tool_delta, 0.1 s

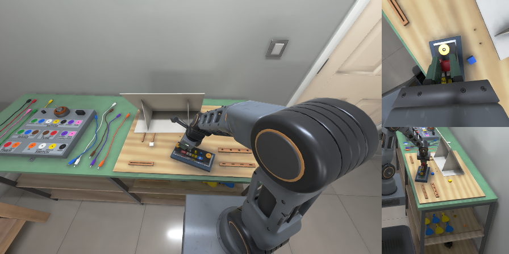R -32 550 360, -41 90 16, 38 1 93, 20. Base. Head 2 50. Camera 661, 0 77 64, 100 0 0

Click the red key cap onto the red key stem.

R497499506500500500480 B500500500
